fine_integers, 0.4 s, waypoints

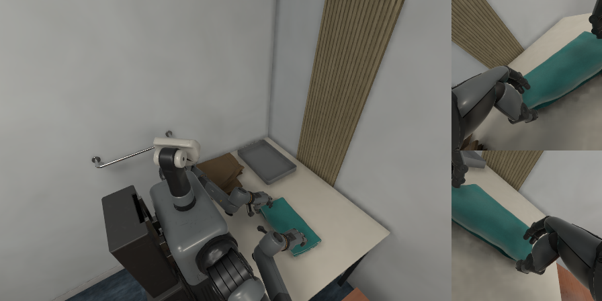R 425 -135 64, 17 -1 -99, 99 -3 17, 51, tips 17 13 123, 27 80 124, 6 80 124, -16 81 121. L 436 80 65, 16 -2 -99, -99 3 -16, 50, tips 17 -13 124, 27 -80 125, 6 -81 125, -16 -80 121. Base. Camera -6 -427 1034, 34 69 -64, 86 -50 -8
42495,-13509,6440,21624,21041,1746,5080,1655,1315,12339,2662,8046,12423,560,8044,12417,-1562,8079,12088,43572,8048,6456,-21070,21819,-1875,5047,1703,-1340,12356,2658,-8018,12471,560,-8058,12489,-1556,-8025,12127,0,0,0

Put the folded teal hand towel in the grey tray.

43094,-13486,2010,21253,20680,2383,5051,1668,1344,12334,2678,8062,12425,560,8048,12413,-1583,8108,12089,44116,7996,2003,-20734,21449,-2552,5088,1712,-1318,12356,2684,-8033,12473,560,-8104,12482,-1585,-8040,12130,2,0,3
